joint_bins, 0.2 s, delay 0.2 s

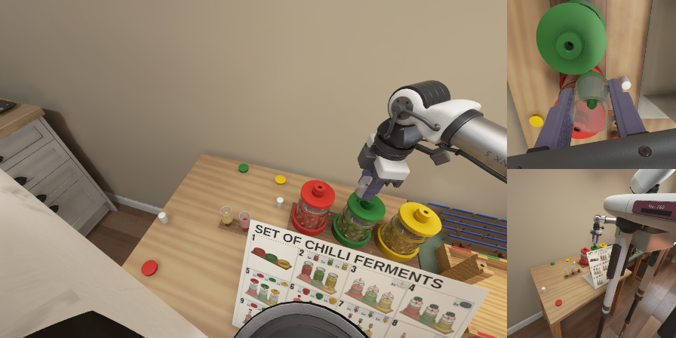R joints 65 108 -81 117 -70 89 -60, 660 -22 257, 1 1 -100, -91 -41 -1, 34. Torso joints 678. Base. Camera 239 41 670, 59 35 -73, 51 -86 0

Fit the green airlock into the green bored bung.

128 127 127 123 127 129 124 0 128 128 128 128
